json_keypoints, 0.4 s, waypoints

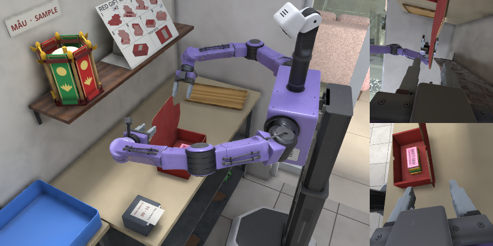R 581 -156 1027, 1 70 -72, 100 -5 -3, 66. L 599 190 1078, -5 -96 -26, 100 -4 -2, 41. Base. Camera 76 1105 1947, 28 -72 -63, -94 -34 -3
{"right": {"points": [580.3, -239.3, 1112.5, 538.6, -153.6, 1027.9, 624.4, -157.6, 1025.2]}, "left": {"points": [605.1, 305.2, 1109.4, 629.4, 188.2, 1077.2, 568.9, 190.9, 1078.6]}, "base": [0.0, 0.0, 0.000]}

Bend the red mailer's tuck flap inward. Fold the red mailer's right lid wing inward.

{"right": {"points": [580.6, -238.9, 1111.6, 539.4, -151.6, 1028.4, 625.2, -155.5, 1026.1]}, "left": {"points": [604.2, 305.8, 1109.7, 628.5, 188.8, 1077.6, 568.0, 191.5, 1079.0]}}
